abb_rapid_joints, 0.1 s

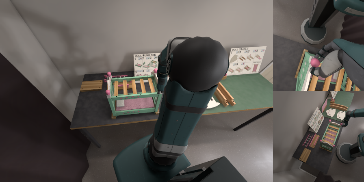R joints 33 4 123 52 -169, 379 -236 344, 43 -42 -80, -57 55 -60, 29, tips 15 25 124, 22 69 126, 4 67 125. Torso joints 727. Base. Camera 9 139 895, 57 -29 -77, -45 -89 0
MoveAbsJ [33.5,4.4,123.4,52.2,-169.5], vmax, fine, tool0;
g_MoveTo 28.7;
Set_thumb [15.4,24.6,124.2];
Set_index [21.7,69.3,125.8];
Set_middle [4.0,67.4,125.3];
Set_torso [727.4];
Set_base [0.0,0.0,0.0];

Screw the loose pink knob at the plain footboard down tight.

MoveAbsJ [33.4,5.0,123.3,51.7,-168.1], vmax, fine, tool0;
g_MoveTo 22.7;
Set_thumb [15.3,28.5,124.1];
Set_index [21.6,68.2,125.9];
Set_middle [4.0,65.2,125.4];
Set_base [0.1,0.0,0.0];
